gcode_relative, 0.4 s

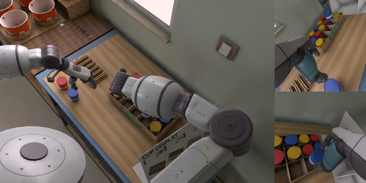R 640 -83 164, 1 1 -100, 48 -88 0, 31, tips 22 22 153, 22 92 154, 9 55 82. L 610 267 125, 1 -1 -100, -56 83 -1, 48, tips 21 -11 153, 22 -105 155, 9 -54 93. Camera 112 -285 1169, 49 24 -84, 48 -88 2

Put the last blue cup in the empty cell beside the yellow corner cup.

T1 G91 G1 X-6.7 Y-0.9 Z-6.8 A-0.2 B-0.3 C-0.3 S16.4
T2 G91 G1 X-27.6 Y52.2 Z-16.2 A-0.1 B0.1 C-0.2 S47.9
